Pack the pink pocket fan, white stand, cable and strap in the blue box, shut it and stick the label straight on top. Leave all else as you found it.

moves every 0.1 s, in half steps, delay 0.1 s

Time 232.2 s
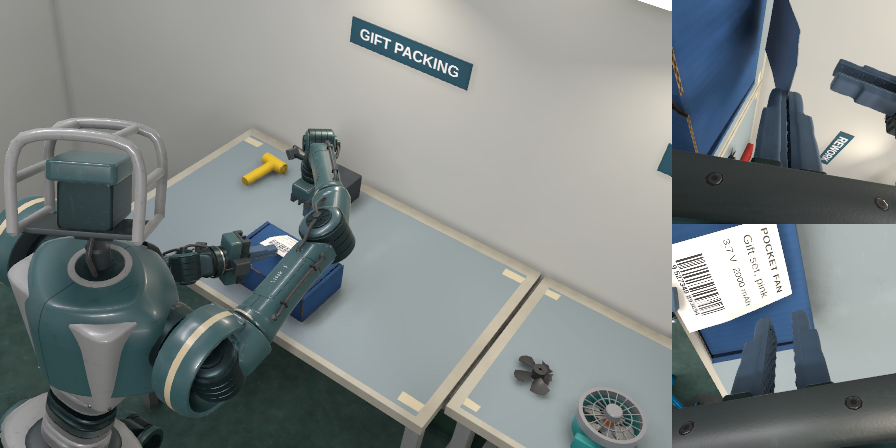C540 R510785584499600500560500580014e514727509 L490795569583519553512402517000e377809561

R475546507 L502518501
R469558509 L498522499e491512481
R469566509 L496524495e489518475
R474564508 L495526494e488518472
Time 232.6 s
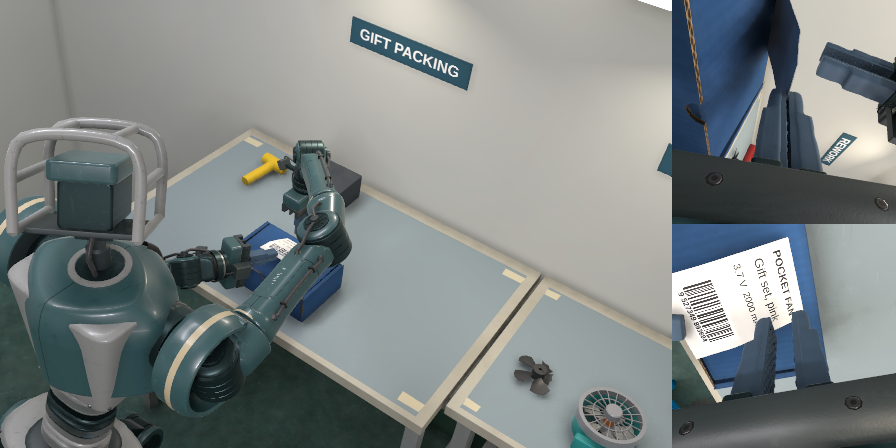C540 R504797585499600500560500580014e513733511 L490799569583519553512402517000e376812558

R485558504 L495526494e488514479
R493548500 L495524494e489508485
R498538499 L496520495
R500528500 L500512497500500500514
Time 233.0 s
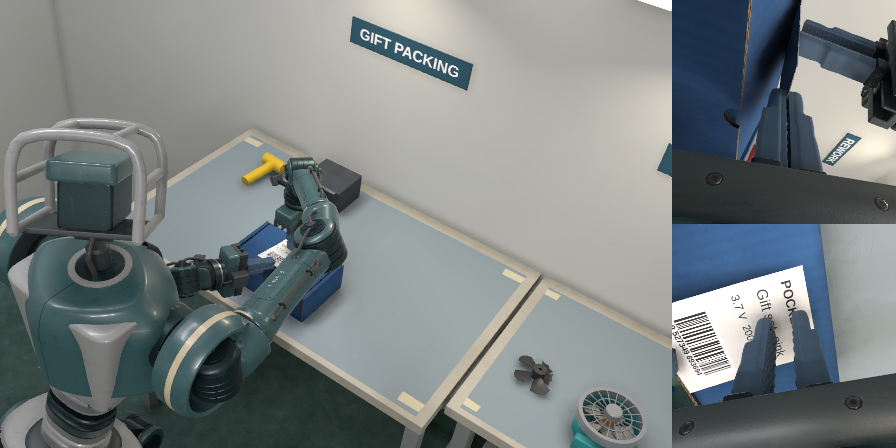C540 R502807586499600500560500580014e512738513 L489804567583519553512402517000e373814554

R500518500 L500504500
R500514500 L500498500
R500516500 L500496500
L498494499
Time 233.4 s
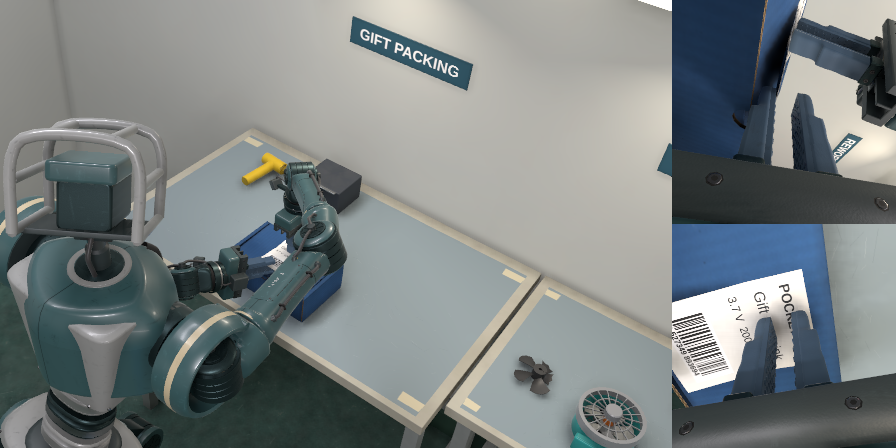C540 R502808586500600501560499580013e512739513 L489805567583519553512402517014e373814554

L491494499
L483492500
L469486505499502502500
R498514499 L462478512498504503526
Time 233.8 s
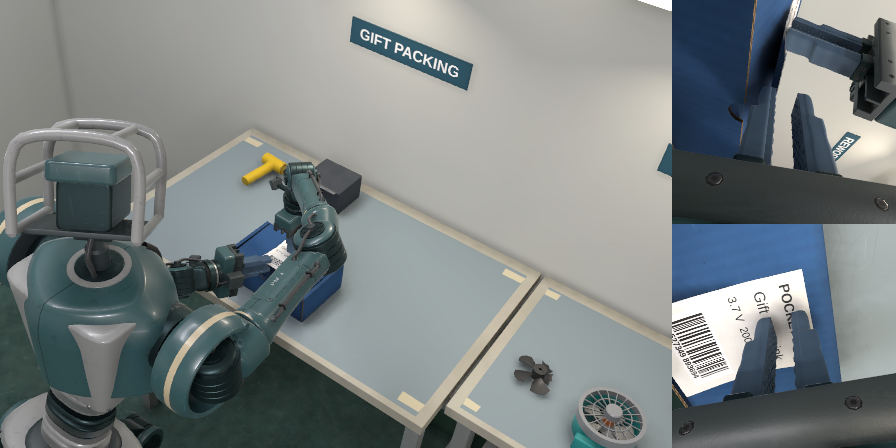C540 R502808586500600501560499580013e512739513 L486803567583519553512402517014e371814554

R498508499 L458472524498506503500e455466539
R498500496 L461466536496508502500e455454549
R491492489 L466460547495508504500e454444553
R485484479 L468458551495510504500e454434553
